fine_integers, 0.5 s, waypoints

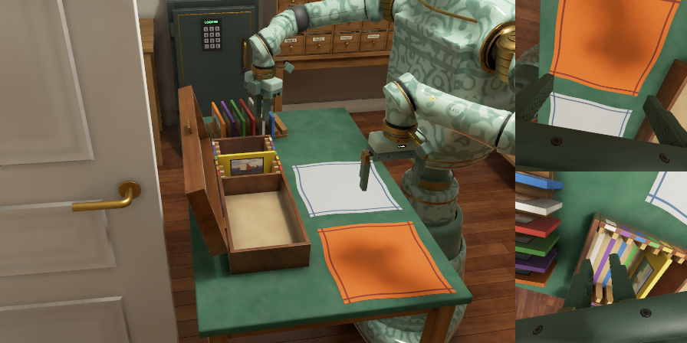R 488 -210 972, 4 2 -100, -39 92 0, 21. L 368 274 1018, -1 -1 -100, 98 -18 -1, 110. Base. Camera 965 1039 1657, -29 -78 -55, -94 35 0
48832,-21021,97166,-6243,30358,119,2111,36812,27433,101826,24143,20045,-220,11000,0,0,0

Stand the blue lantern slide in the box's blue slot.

44513,-32491,97220,-15391,26954,258,2190,36809,27438,101834,24015,20190,-167,11000,14,-27,5
